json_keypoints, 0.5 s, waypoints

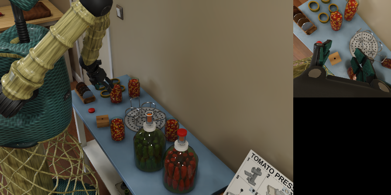R 277 279 995, 13 44 -89, 96 -27 1, 68. Camera 837 -1118 1911, -19 81 -56, 98 22 -2
{"arm": {"points": [261.0, 225.4, 1101.3, 234.6, 290.8, 994.6, 319.5, 266.8, 995.4]}}

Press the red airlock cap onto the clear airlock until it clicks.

{"arm": {"points": [164.8, 276.6, 953.3, 116.4, 335.2, 850.4, 204.4, 340.9, 850.2]}}
